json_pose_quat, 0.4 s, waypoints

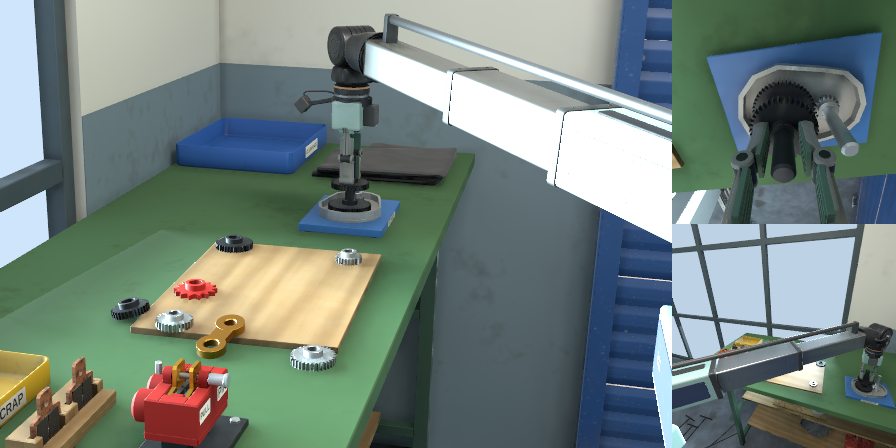R 637 -732 913, -1 0 -100, -9 -100 0, 28. Base. Camera 283 982 1350, 21 -93 -29, -97 -22 2
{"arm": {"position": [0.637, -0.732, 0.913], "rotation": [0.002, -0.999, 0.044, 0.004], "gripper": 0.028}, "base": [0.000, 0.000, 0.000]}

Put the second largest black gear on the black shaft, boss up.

{"arm": {"position": [0.637, -0.732, 0.890], "rotation": [0.001, -0.999, 0.044, 0.004], "gripper": 0.019}}
